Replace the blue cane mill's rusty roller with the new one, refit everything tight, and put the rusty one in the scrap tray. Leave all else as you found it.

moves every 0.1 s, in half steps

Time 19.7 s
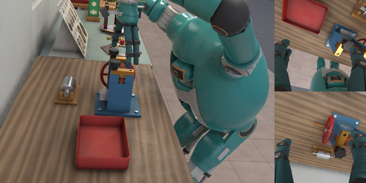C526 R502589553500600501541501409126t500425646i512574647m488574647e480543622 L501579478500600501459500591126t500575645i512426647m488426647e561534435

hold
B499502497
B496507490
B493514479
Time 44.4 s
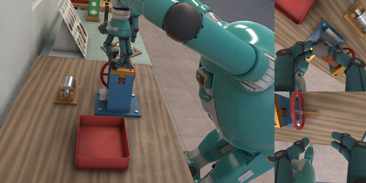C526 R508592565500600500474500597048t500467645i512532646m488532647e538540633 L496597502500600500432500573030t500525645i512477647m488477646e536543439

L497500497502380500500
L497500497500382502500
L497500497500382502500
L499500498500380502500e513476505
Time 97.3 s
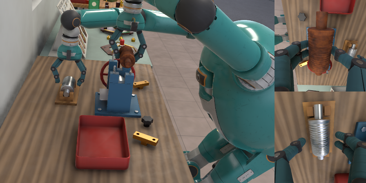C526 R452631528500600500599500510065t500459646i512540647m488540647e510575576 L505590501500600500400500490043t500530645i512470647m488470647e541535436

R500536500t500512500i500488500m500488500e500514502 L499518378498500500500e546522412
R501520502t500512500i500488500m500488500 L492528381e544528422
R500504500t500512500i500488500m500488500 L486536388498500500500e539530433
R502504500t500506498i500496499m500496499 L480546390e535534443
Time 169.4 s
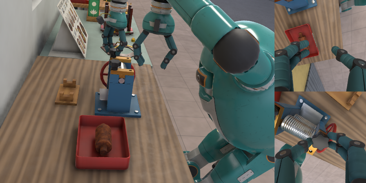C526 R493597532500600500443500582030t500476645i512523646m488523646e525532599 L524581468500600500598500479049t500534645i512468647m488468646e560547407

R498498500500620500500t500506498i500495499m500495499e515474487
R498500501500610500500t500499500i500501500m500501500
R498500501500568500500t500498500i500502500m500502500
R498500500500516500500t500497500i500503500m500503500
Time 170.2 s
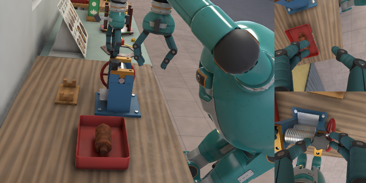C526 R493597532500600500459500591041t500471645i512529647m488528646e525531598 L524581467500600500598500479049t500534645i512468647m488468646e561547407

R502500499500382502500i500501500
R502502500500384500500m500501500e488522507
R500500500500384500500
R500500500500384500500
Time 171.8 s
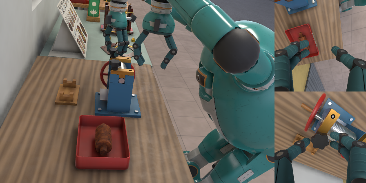C526 R493597532500600500573500431044t500469645i512530647m488530646e516549601 L524581467500600500598501479049t500534645i512468647m488468646e561547407

R500500500502382500500e494516499
R500500500500382502500t500503501i500496500m500496501
R500500498500384502500t500510501i500495500m500490501e496514501
R500502500500392500500i500495500m500495500
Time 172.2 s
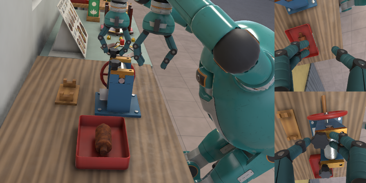C526 R493597532500600500600500502041t500470645i512528647m488528647e515553601 L524581467500600500598500479049t500534645i512468647m488468646e561547407

R500500500500432500500t500502500i500495500m500494500
R500500500500474500500t500499499i500495500m500499499
Rt500512496i500493498m500491497
Rt500523492i500487496m500484495
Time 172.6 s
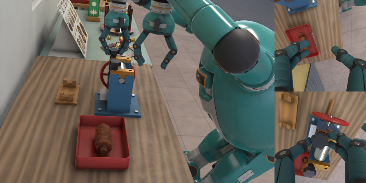C526 R493597531500600500591500542032t500474646i512524647m488523647e514555601 L524581467500600500598500479049t500534645i512468647m488468646e561547407

R500500500500510500500t500532486i500480492m500477492
R500500502500548500500t500525490i500483494m500481494e504488501
R501500502500588500500t500520492i500486495m500485495
R501498502500608500500t500521492i500485495m500484495e506482501
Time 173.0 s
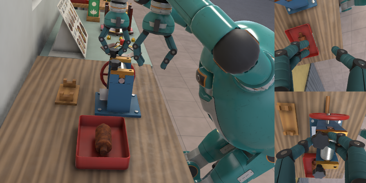C526 R493597531500600500600500509029t500476645i512523646m488522646e515553601 L524581467500600500598500479049t500534645i512468647m488468646e561547407

R501500502500612498500t500523490i500484494m500483494
R502500500500612498500t500525490i500483494m500481494e506482499
R502498500500612498500
R504498501500612500500
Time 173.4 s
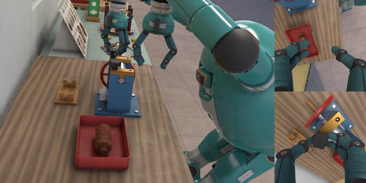C526 R492597532500600501580500440029t500477645i512523646m488522646e516550601 L524581467500600500598500479049t500534645i512468647m488468646e561547407

R504498501500612500500e508480500
R504498499499612498500
R502498499499612498500e508480500
R502498499500612498500t500524491m500482494
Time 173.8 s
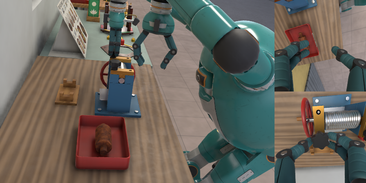C526 R492597532501600500498500400029t500477645i512523646m488522647e518546601 L524581468500600500598500479049t500534645i512468647m488468646e561547407

R502498499500612500500
R503498497498612500500e510480500
R503498497498612500500
R503498497498612500500e511478498
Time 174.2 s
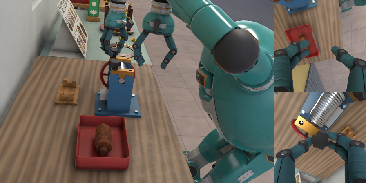C526 R493597532500600500424500435029t500476645i512523646m488522647e520542601 L524581468500600500598500479049t500534645i512468647m488468646e560547407

R501498496500612500500
R501498496500612500500e512478495
R499498496498612500500t500523491i500484495m500483494
R499498498498612500500e513476497
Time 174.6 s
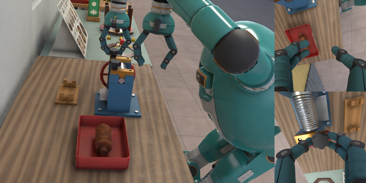C526 R493597532500600500401500514029t500476646i512523646m488522647e522538600 L524581467500600500598500479049t500534645i512468647m488468646e560547407

R499498498498612500500
R499498498500612502500
R497498497500612502500e515474491
R496498499498612500500
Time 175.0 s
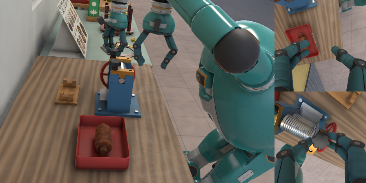C526 R493597532500600500436500577029t500477645i512523646m488522646e525532599 L524581467500600500598500479049t500534645i512468647m488468646e561547407

R496498499498608500500
R494498501500586500500e513480489
R496498501500562500500t500522491m500485495
R496498501500552502500
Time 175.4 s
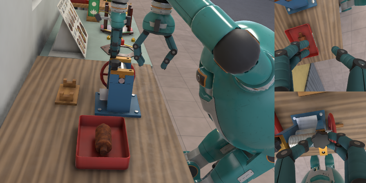C526 R494597532500600500504500600028t500477645i512523646m488520646e527529597 L524581467500600500598500479049t500534645i512468647m488468646e561547407

R493498502500550500500e511484490
R493498502500544500500t500521492i500485495m500488496e524466479
R493498504500528502500
R493498504m500489497
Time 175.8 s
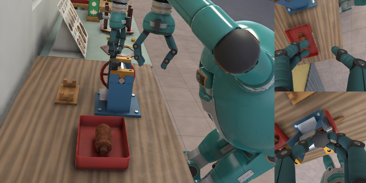C526 R494597531500600500531500595028t500477645i512524646m488519646e530524595 L524580467499600500598501479049t500534645i512468647m488468646e561547407

Rt500520493
Rm500490497
R491498504500502500500t500513496i500490497m500493498
R491498504500494500500t500503499i500498499m500498499
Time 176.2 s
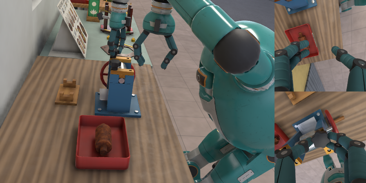C526 R494597531500600500530500595028t500477646i512524646m488519646e530524595 L524581467500600500598501479049t500534645i512468647m488468646e561547407

R491498504500490502500t500499500i500501500m500501500e504496501
Rt500498500i500502500m500502500e504496499
R493498504t500497500i500503500m500503500
R495492503t500496499i500505500m500507500
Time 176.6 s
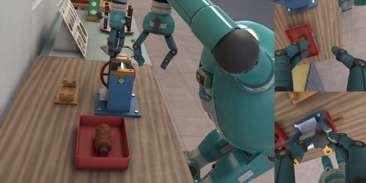C526 R493597532500600500526500596036t500472646i512527647m488523646e531524595 L524581467500600500598500479049t500534645i512468647m488468646e560547407

R498484501t500492499i500506500m500511500
R500472500t500493499i500505500m500511500e499502506
R503460505500498500500t500496500m500506500e499504514
R511450521500492500500m500501500e508496527
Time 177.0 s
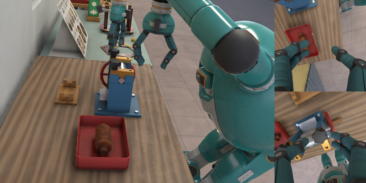C526 R493590533500600500525501597050t500465645i512532647m488533646e531524596 L524581467500600500598500479049t500534645i512468647m488468646e560547407

R520444544500486500500t500501500e512498550
R536452573500476500500e513514583
R547470594500466498500t500501500e514532604
R549482603502458500500e520542610
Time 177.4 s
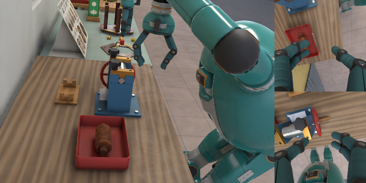C526 R500581547500600499509501600049t500466645i512532647m488532646e534526613 L524581467500600500598500479049t500534645i512468647m488468646e561547407

R549490603502456500500e528542604
R547496596500460498500e533544592
R541500584500468498500
R528504560502480499500
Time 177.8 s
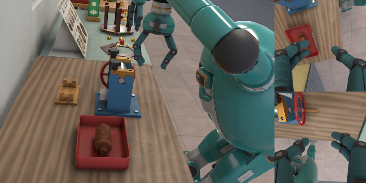C526 R512580569499600499478501597049t500467645i512532647m488532646e542536634 L524581468500600500598500479049t500534645i512468647m488468646e560547407

R516502535502488499500
R507500512
R501500502
hold
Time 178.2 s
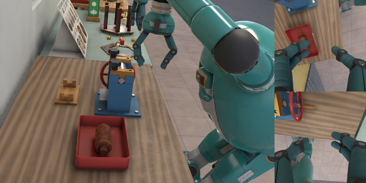C526 R513580572500600500474500597049t500467645i512532647m488532646e545537638 L524581467500600500598500479049t500534645i512468647m488468646e560547407

hold
hold
hold
hold
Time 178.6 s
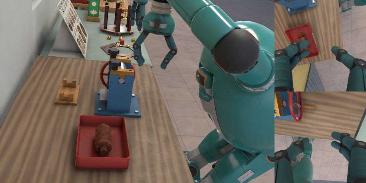C526 R513580572500600500474500597049t500467645i512532647m488532646e544537638 L524581467500600500598500479049t500534645i512468647m488468646e560547407

hold
hold
hold
hold
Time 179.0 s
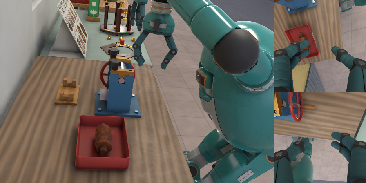C526 R513580572500600500474500597049t500467645i512532647m488532646e544537638 L524581467500600500598500479049t500534645i512468647m488468646e560547407

done
